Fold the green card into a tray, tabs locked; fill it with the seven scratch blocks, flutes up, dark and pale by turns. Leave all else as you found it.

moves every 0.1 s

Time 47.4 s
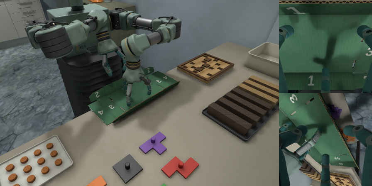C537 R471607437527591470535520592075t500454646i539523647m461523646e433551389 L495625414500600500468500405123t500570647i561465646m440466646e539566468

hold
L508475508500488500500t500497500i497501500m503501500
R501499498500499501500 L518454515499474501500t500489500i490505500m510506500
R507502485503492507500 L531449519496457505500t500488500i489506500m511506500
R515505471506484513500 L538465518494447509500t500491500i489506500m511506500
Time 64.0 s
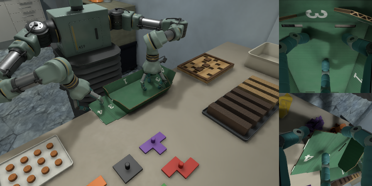C537 R448630405533590529568456559068t500458646i536521647m464521646e363594375 L517630438500600500595500467068t500542647i537479647m464479646e555576497

R514484512
R508474508499500501500
R508468506498500501500
R515463506498500502500t500503500 Lm499496502
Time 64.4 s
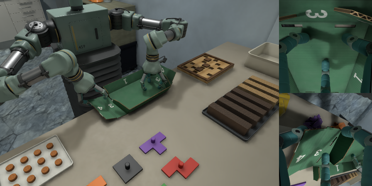C537 R452625409532590528568457559069t500456647i536521647m464521646e370591373 L517630438500600501595500467068t500542647i537479647m464479646e555576497

R522462504498500502500t500504500 Lt500499499
R532464503498500502500 Lm498496502
R540468502498500502500
R546475504498500502500t500503500
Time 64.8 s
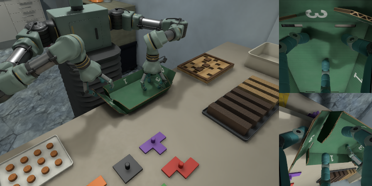C537 R460613410530592526569460560068t500457647i536521647m464521646e384582371 L517630438499600500594501467067t500541646i537479647m464480647e555576497

R548481505498500503500 Lt500501501
R547490508496500504500t500504499 Lm498495502
R544498510495500506500 Lm498495501
R537508514494500506500
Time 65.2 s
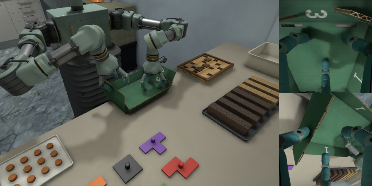C537 R479607412525594522571466562067t500459646i536521647m464521646e403575373 L517630438499600500594501467067t500542647i537479647m464480647e555576497

R529515516494500506500
R520518515494500505500 Li499502501
R514514512495500504500 Lm498495501
R511499510497500503500t500500501
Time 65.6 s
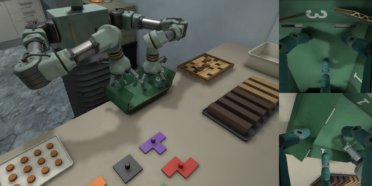C537 R487612417518597515574476563066t500460646i536521647m464521646e416572377 L517630438499600500594501467067t500542647i536479647m464479647e555576497

R510482509498500502500 Lt500501500
R511466510500499500500 Lm498494502
R512461511501499499500
R508471509
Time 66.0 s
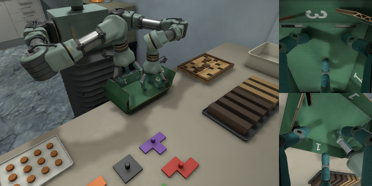C537 R491604420516598514574478564067t500459647i536521647m464521646e422565380 L517630438499600500594501467068t500542647i536479647m464479647e555576497

R504485505t500499500 Lm498494501
hold
hold
Li500502501
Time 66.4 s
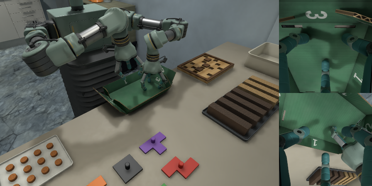C537 R492600421517597515573478564067t500458647i536521647m464521646e423563381 L517630438499600500594501467068t500542647i536479647m463479647e555576497

hold
Ri501500500
R494505506498500502500t500491500i508504500m492504500 Li500503501m498495501
R485513515494500506500t500483500i515509500m485509500
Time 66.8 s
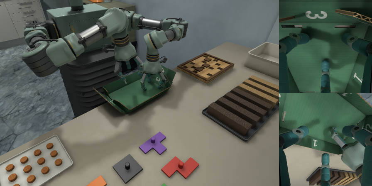C537 R491601422516598514574479564076t500454647i540523647m460523647e423563381 L517630438499600500594501467068t500542647i536479646m463479646e555576497

R478521524491500510500t500476500i521512500m479512500
R475525527490500511500t500474500i523514500m477514500
R478531524491500510500t500478500i522512500m479512500 Li501503501
R483538519494500508500t500487500i515508499m485508499
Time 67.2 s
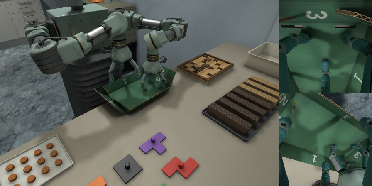C537 R482611430503600502575496566138t500423647i567539647m433539647e428563384 L517630438499600500594501467068t500542647i536479646m463479646e555576497

R490547511496500505500t500492499i507504499
R495552505t500495499m498501500 Lm499495502
R505543493t500497499
R517526480
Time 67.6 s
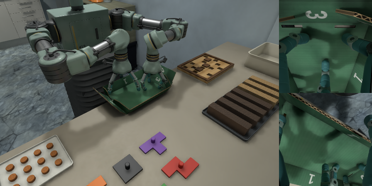C537 R482627431500600500575500566142t500417646i571541647m429541647e430573385 L517630438499600500595501467068t500542647i536479646m463479647e555576497

R520513476t500501500
R514511484
R504516495 L500501501i501503501
R498519501i494498503 L500487501
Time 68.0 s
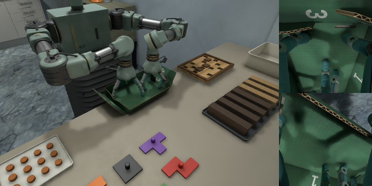C537 R486631426500600500575500566142t500417646i576542644m429540647e430575385 L517630439499600500595501467068t500542647i537480647m463478647e555576497

R496516503i493498503 L499481501
R496516502i492498503m501501500 L499482500i500499500m500499500
R496515501t500503502i493499503 Lm501503499
Ri494499503 Lm501504499
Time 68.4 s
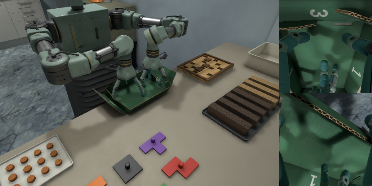C537 R486631427501600496575501567142t500415645i571541646m427539646e431575385 L517625439500600500594500467069t500542647i537480647m463476648e555573497

Rt500504503m503503501 L499499499t500499500i499499500m501503499
Rt500505502m504503501 Lm500502499
Rt500505502m504504501
Rt500506502m505504501
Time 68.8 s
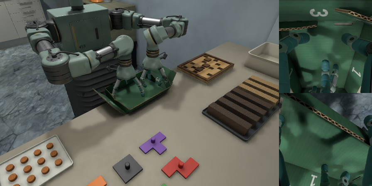C537 R486632427501600496575502566142t500416646i570541647m427540646e431574385 L517625439500600500594500467067t500542647i536479647m464479647e555573497

hold
Rt500506503m505504502 L500492499t500506500i505497499m495497500
Rt500507503m506504502 L500471499t500514500i512493499m488493500
L503450500500499500500t500517500i515491500m485491500
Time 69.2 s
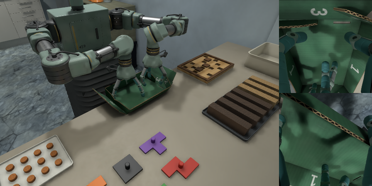C537 R486631427501600495575502566142t500416646i570541647m427541646e431574385 L517620439500600500595500467084t500551647i543476647m457475647e555571497

Ri498499501 L513441501500495502500
Rm506503501 L527449503501489503500i506496500
Rt500507502m507503501 L546468505502482506500
Rt500508502i498498501 L559485506503477507500t500501500
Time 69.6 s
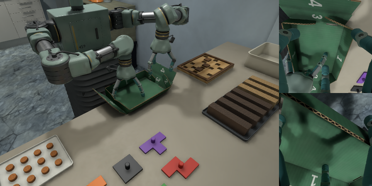C537 R486632427501600495575502566142t500417646i570541647m427541646e431574385 L528604440495600501598505481103t500559647i552470647m448470647e556560501

Rt500508503 L568495507504474508500
Rm508503502 L567500507504474508500
Rm508502502 L560509506503477508500
Rt500509503 L547522504501481509500
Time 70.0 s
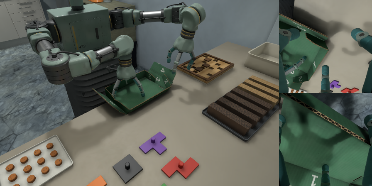C537 R486632426501600495575502566142t500416646i571541647m428542646e431574385 L548604442485599502599515509103t500560647i552470647m448470647e557560509

Rt500509503m508502503 L527538501498488509500
Rt500510503 L509544497499495509500
Rt500510504m509502503 L494534490508500509500
Ri498499501m509501503 L488517484519503509500
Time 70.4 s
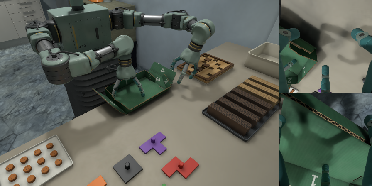C537 R486632426501600495575502566142t500417646i571541647m428542646e431574385 L554618441472596505594527520103t500560647i552470647m448470647e558569509

L483505479528504505500
Rt500511504 L480501483529505501500
Rm509501503 L472499499522504498500
L467497511514502497500
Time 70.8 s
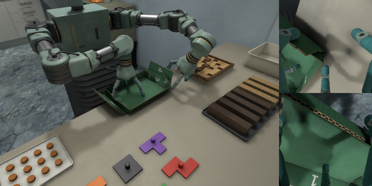C537 R486631426501600495575503566142t500417646i571541647m428542646e431574385 L546619438471589535595522522104t500560647i552470647m447470646e550563486

L468495508508501497500
Rm510500503 L472495495507501497500
Rt500511504m510500503 L473496482505501500500
Rm510500503 L473499478501501501500m503497501e489509478
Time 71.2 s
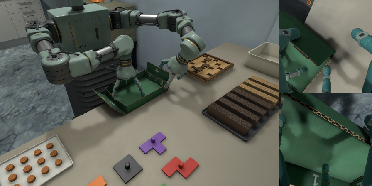C537 R486631426501600495575502566142t500417646i571541647m428542646e431574385 L537617437474587542596517523104t500560647i552471647m446473646e549561483

Rm510499503 L473502480493500500500i500499500m504496501e497515491
Rt500512504 L476504485486500497500e505520506
L479506490481500492500i500497500m504495500e511523520
L483508495479500488500i498496500m504494500
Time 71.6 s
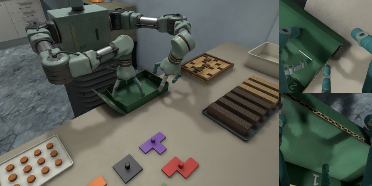C537 R486631426501600495575503566142t500417647i571541647m428542646e431574385 L530619431479594528597516521104t500560647i555473646m447473647e549567484

Rm510498503 L488510499479500485500m504493500
Rt500512503 L492509502479500484500i497495500
Rt500513503m511498503 L494501503479500483500i497495500m504493499
L495493503477500481500m503493499
